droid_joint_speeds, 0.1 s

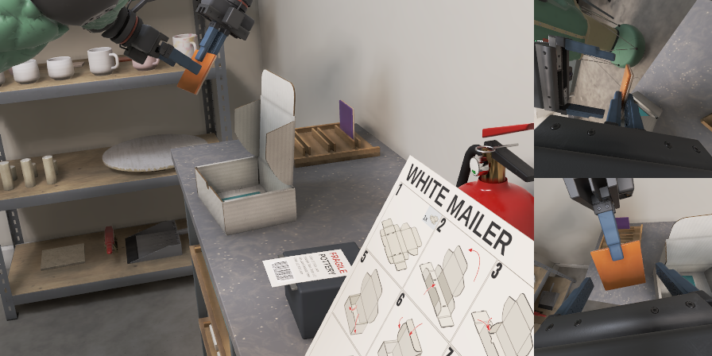R joints 118 21 -100 121 60 -71 91, 685 141 1059, 74 25 -62, 33 -94 1, 110. L joints 111 39 -100 89 -38 105 -16, 734 161 1063, -58 -21 -79, 75 27 -61, 7. Torso joints 496. Base. Camera 602 -1272 1331, 16 92 -36, 98 -19 -7

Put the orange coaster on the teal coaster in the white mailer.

[-0.06, -0.02, -0.08, -0.10, -0.11, 0.17, -0.04, 0.00, 0.01, 0.00, 0.00, 0.01, 0.01, 0.00, 0.01, 1.00, -0.006, 0.000, 0.000, 0.00]
